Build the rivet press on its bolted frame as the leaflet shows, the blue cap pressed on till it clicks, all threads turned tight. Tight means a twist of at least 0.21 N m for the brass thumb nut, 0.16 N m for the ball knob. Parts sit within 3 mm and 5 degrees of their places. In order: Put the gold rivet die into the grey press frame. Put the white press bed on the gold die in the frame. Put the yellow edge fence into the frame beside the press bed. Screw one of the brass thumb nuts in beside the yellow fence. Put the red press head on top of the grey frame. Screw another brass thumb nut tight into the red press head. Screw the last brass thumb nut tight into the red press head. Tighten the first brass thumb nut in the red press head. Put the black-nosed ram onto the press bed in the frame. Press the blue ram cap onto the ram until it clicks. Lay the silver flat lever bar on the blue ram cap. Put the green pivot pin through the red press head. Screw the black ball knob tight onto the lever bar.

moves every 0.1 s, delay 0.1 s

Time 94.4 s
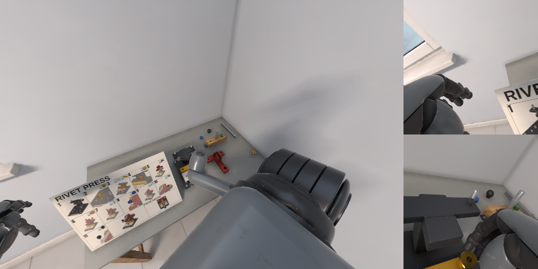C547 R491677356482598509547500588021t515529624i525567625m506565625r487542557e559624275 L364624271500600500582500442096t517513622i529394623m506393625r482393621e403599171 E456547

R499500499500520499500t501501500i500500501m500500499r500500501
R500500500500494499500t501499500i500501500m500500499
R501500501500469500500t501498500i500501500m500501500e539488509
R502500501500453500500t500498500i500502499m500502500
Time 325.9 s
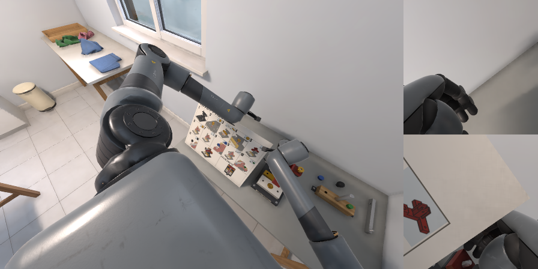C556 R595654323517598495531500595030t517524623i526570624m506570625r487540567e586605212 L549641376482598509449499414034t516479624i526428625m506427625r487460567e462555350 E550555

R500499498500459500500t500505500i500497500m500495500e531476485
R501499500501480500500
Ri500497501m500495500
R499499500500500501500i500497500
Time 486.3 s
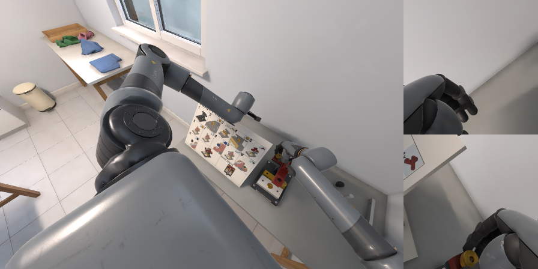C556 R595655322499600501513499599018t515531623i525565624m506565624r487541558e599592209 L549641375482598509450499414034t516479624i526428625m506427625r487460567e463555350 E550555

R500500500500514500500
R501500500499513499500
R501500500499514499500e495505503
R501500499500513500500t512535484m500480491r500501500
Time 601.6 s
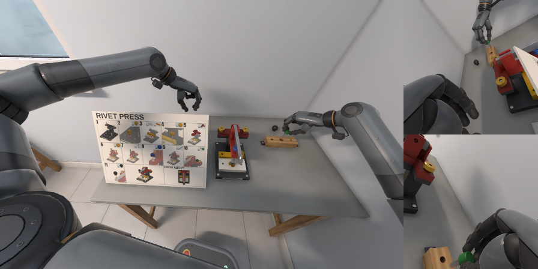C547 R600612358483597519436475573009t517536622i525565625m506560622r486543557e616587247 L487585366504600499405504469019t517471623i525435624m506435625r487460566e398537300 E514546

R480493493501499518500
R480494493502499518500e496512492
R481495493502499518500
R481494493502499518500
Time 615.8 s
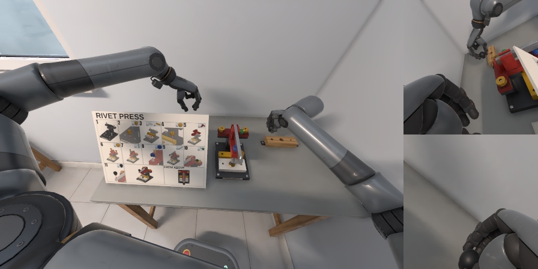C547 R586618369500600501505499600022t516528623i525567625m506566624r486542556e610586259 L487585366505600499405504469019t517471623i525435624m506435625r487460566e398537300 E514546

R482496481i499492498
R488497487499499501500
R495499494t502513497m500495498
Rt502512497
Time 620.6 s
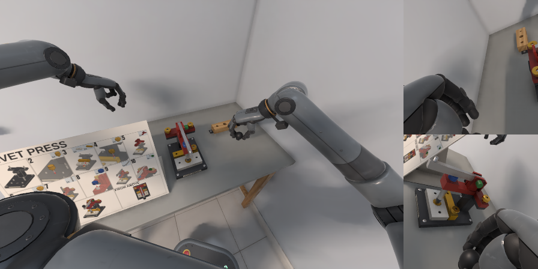C547 R536600340499600501408499538023t517528623i525567625m506566625r486542556e609581265 L416578359499600499445499416019t517471623i525435624m506435625r487460566e383524254 E514546

R483493492500482500500t502516496
R483494492500483500500m500494498
R483493492500483500500t502515496
R484493492500482500500t502514496
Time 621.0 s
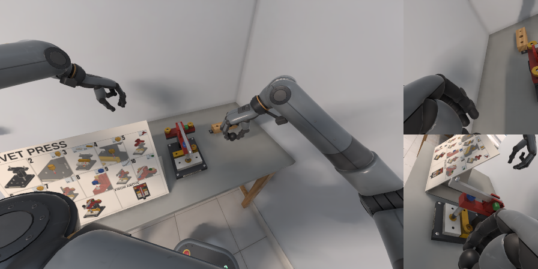C547 R529597336499600500401499512022t517528623i525567625m506566624r486542556e604579271 L416578359499600499445499416019t517471623i525435624m506435625r487460566e383524254 E514546

R483493491500482500500t502513496m500495498
R483493491500482500500t502513497i499492498
R483493491500482500500t501512497
R483493492499482500500t501513497
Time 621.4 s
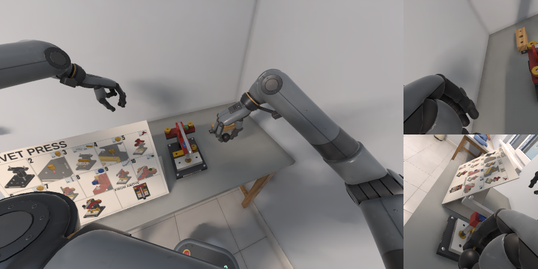C547 R522594333499600501401500485022t517528623i525567625m506566624r486542556e599577277 L416578359499600499445499416019t517471623i525435624m506435625r487460566e383524254 E514546

R482493491499482500500e485491514
R482493491500483500500
R481492490500483500500
R480492490500482501500
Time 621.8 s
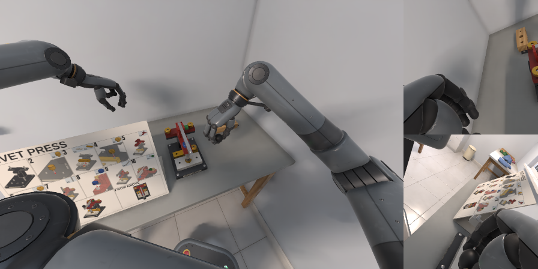C547 R514591329499600500409500459022t517528623i525567625m506566624r486542556e592574283 L416578359499600499445499416019t517471623i525435624m506435625r487460566e383524254 E514546

R480492490500482500500
R479491489500482500500e483484513
R477490489500482500500e484478513
R476490488500483500500e482476513 L500500499
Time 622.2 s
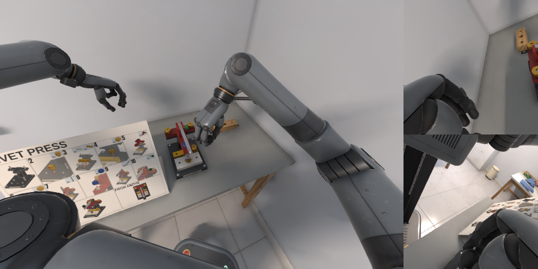C547 R505588324499600500424499436022t517528623i525567625m506566624r486542556e584570289 L416578359499600499445499416019t517471623i525435624m506435625r487460566e383524254 E514546

R474491487500484500500e481478511
R475493487500485500500e479485509
R481500490500488501500e482495506
R487506493500492501500
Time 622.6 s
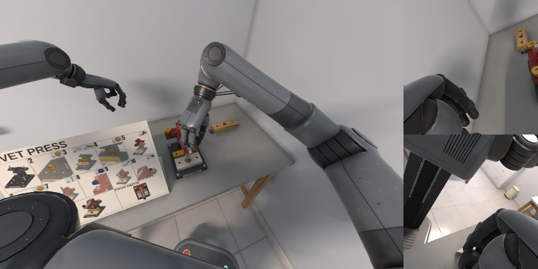C547 R494584319499600500442500419022t517528623i525567625m506566624r486542556e575561294 L416578359499600499445499416019t517471623i525435624m506435625r487460566e383524254 E514546

R494505497500496500500
hold
hold
hold
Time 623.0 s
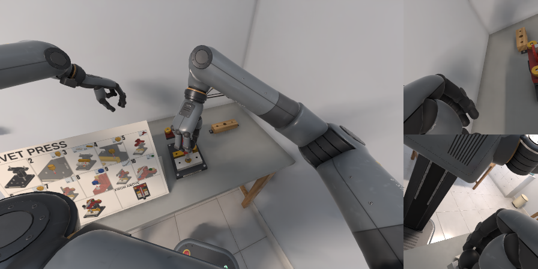C547 R491586317499600500448499414022t517528623i525567625m506566624r486542556e572561295 L416578359499600499445499416019t517471623i525435624m506435625r487460566e383524253 E514546

R500502500
R499504500500500499500
R498505500
R498504500500500499500
R499504499
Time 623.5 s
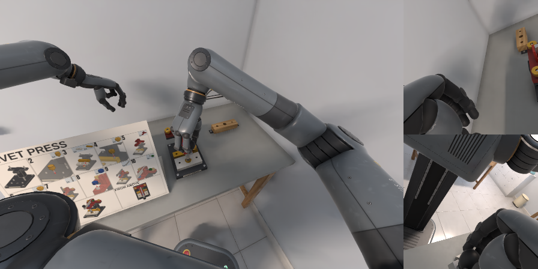C547 R490587317500600500448500414022t517528623i525567625m506566624r486542556e571561295 L416578359499600499445499416019t517471623i525435624m506435625r487460566e383524253 E514546

R500503500t501512497m500496499
R502502500
R502501501
R500501501t502512497
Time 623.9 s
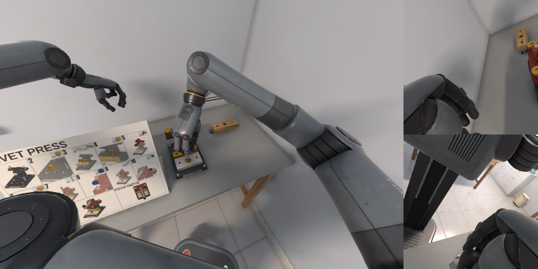C547 R490589317500600500448500414023t517528623i525567625m506566624r486542556e571562295 L416578359499600499445499416019t517471623i525435624m506435625r487460566e383524254 E514546

R498500501
R498500499
R499500498
R500500498
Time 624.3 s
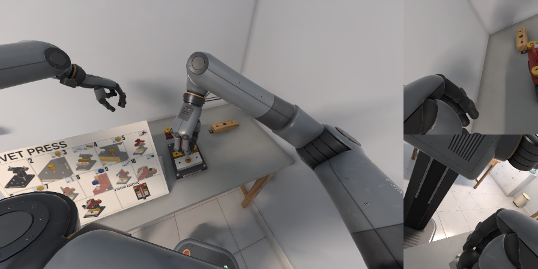C547 R490589317500600500448500414023t517528623i525567625m506566624r486542556e571562295 L416578359499600499445499416019t517471623i525435624m506435625r487460566e383524253 E514546

R502500498
R503501499
R502501501
R500502501
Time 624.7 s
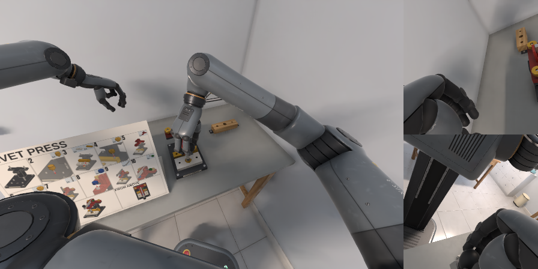C547 R491589317500600500448500414023t517528623i525567625m506566624r486542556e572562294 L416578359499600499445499416019t517471623i525435624m506435625r487460566e383524253 E514546

R499503500
hold
R499501500
R500501500
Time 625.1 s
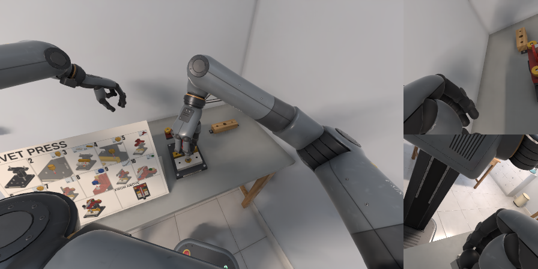C547 R490590317500600500448500414023t517528623i525567625m506566624r486542556e571563295 L416578359499600499445499416019t517471623i525435624m506435625r487460566e383524254 E514546

hold
R500501500
hold
R500501500500501500500t500509498i500494499m500497499
R500500500500507500500t500503500i500498500m500499500
R500499500500514500500t500499500i500501500m500501500
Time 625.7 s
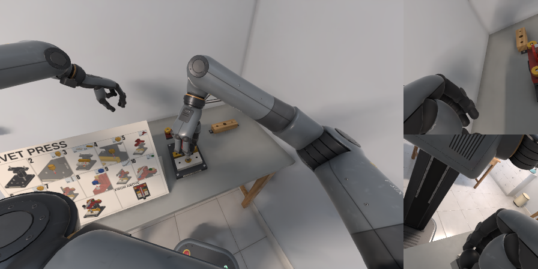C547 R490590317500600500448500415023t517528623i525567625m506566624r486542556e571563295 L416578359499600499445499416019t517471623i525435624m506435625r487460566e383524254 E514546

R501499500500517501500
R501499500500518501500
R500499499500518501500
R500498499500520501500
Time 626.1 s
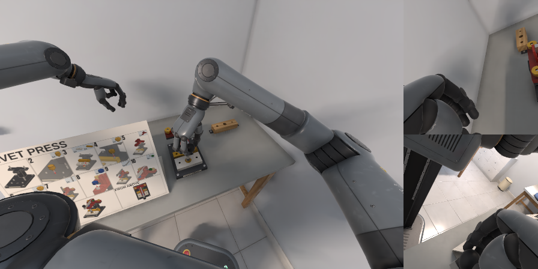C547 R490590317500600500429500429026t516526624i525568625m506568625r486542556e577565293 L416578359499600499445499416019t517471623i525435624m506435625r487460566e383524253 E514546

R501499500500532500500t501502500i500499500e527501489
R501500500500545500500m500498500
R501500499501550500500
R501499498501551501500t501503499m500498499
